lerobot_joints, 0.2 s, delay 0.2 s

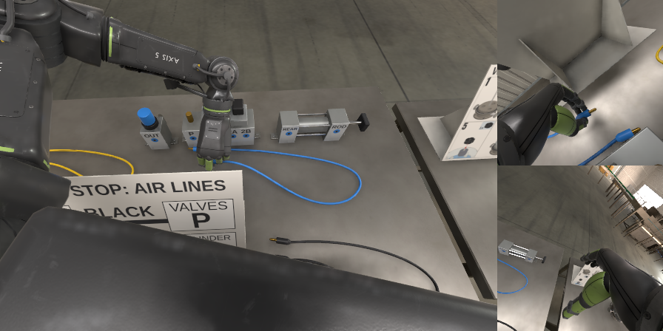R joints 152 68 -99 106 -77 101 -142, 364 -330 486, 0 0 -100, 100 0 0, 96, tips 15 -12 123, 21 106 124, 4 106 125, -13 107 122, -28 104 102. L joints 97 32 -123 99 -55 81 61, 341 173 59, 0 9 -100, 99 10 1, 9, tips 15 -34 124, 23 -58 126, 7 -59 125, -10 -42 56, -22 -41 51. Torso joints 463. Base. Head 12 62. Camera 85 13 562, 46 10 -88, 21 -98 0
{"right_j1.pos": 152.2, "right_j2.pos": 68.4, "right_j3.pos": -98.8, "right_j4.pos": 106.1, "right_j5.pos": -77.0, "right_j6.pos": 101.4, "right_j7.pos": -141.7, "right_grip.pos": 100, "right_thumb_x.pos": 14.9, "right_thumb_y.pos": -12.0, "right_thumb_z.pos": 123.1, "right_index_x.pos": 21.1, "right_index_y.pos": 105.6, "right_index_z.pos": 124.2, "right_middle_x.pos": 3.9, "right_middle_y.pos": 106.3, "right_middle_z.pos": 125.3, "right_ring_x.pos": -12.6, "right_ring_y.pos": 106.7, "right_ring_z.pos": 121.6, "right_little_x.pos": -28.2, "right_little_y.pos": 104.3, "right_little_z.pos": 102.2, "left_j1.pos": 97.5, "left_j2.pos": 32.3, "left_j3.pos": -122.6, "left_j4.pos": 99.3, "left_j5.pos": -55.2, "left_j6.pos": 80.6, "left_j7.pos": 61.0, "left_grip.pos": 9, "left_thumb_x.pos": 14.8, "left_thumb_y.pos": -34.4, "left_thumb_z.pos": 123.9, "left_index_x.pos": 23.3, "left_index_y.pos": -58.0, "left_index_z.pos": 125.7, "left_middle_x.pos": 6.7, "left_middle_y.pos": -59.0, "left_middle_z.pos": 125.0, "left_ring_x.pos": -9.9, "left_ring_y.pos": -42.3, "left_ring_z.pos": 56.3, "left_little_x.pos": -21.8, "left_little_y.pos": -41.5, "left_little_z.pos": 51.2, "t1.pos": 462.7, "forward.pos": 0.0, "left.pos": 0.0, "turn_left.pos": 0.0, "pan.pos": 12.0, "tilt.pos": 62.0}

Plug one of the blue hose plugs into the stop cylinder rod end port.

{"right_j1.pos": 152.2, "right_j2.pos": 68.4, "right_j3.pos": -98.8, "right_j4.pos": 106.1, "right_j5.pos": -77.0, "right_j6.pos": 101.4, "right_j7.pos": -141.6, "right_grip.pos": 100, "right_thumb_x.pos": 14.9, "right_thumb_y.pos": -12.0, "right_thumb_z.pos": 123.1, "right_index_x.pos": 21.1, "right_index_y.pos": 105.6, "right_index_z.pos": 124.2, "right_middle_x.pos": 3.9, "right_middle_y.pos": 106.3, "right_middle_z.pos": 125.3, "right_ring_x.pos": -12.6, "right_ring_y.pos": 106.7, "right_ring_z.pos": 121.6, "right_little_x.pos": -28.2, "right_little_y.pos": 104.3, "right_little_z.pos": 102.2, "left_j1.pos": 95.0, "left_j2.pos": 16.6, "left_j3.pos": -117.2, "left_j4.pos": 87.9, "left_j5.pos": -52.0, "left_j6.pos": 82.1, "left_j7.pos": 64.5, "left_grip.pos": 0, "left_thumb_x.pos": 16.8, "left_thumb_y.pos": -53.6, "left_thumb_z.pos": 116.6, "left_index_x.pos": 21.4, "left_index_y.pos": -46.7, "left_index_z.pos": 121.6, "left_middle_x.pos": 5.4, "left_middle_y.pos": -50.3, "left_middle_z.pos": 121.1, "left_ring_x.pos": -10.0, "left_ring_y.pos": -42.5, "left_ring_z.pos": 56.2, "left_little_x.pos": -21.0, "left_little_y.pos": -40.6, "left_little_z.pos": 52.0, "t1.pos": 462.7, "forward.pos": 0.0, "left.pos": -0.1, "turn_left.pos": 0.0, "pan.pos": 11.9, "tilt.pos": 62.0}
